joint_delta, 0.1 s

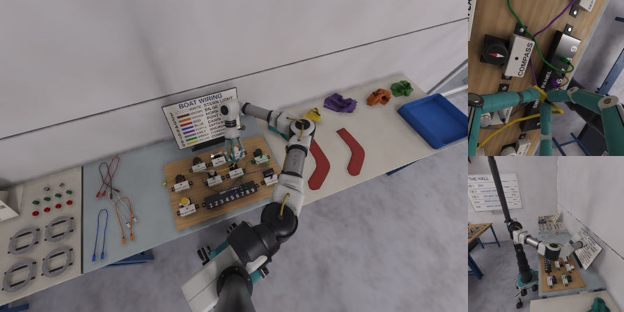R joints 83 62 -97 80 -66 102 45, 405 -318 162, -52 26 -81, -73 36 59, 9, tips 0 -15 199, 8 4 199, -8 4 198. Torso joints 451. Base. Camera 32 -48 1105, 38 -27 -89, -59 -81 0

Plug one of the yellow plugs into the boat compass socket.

R436503493437559471502491t500500500i494499498m506500498
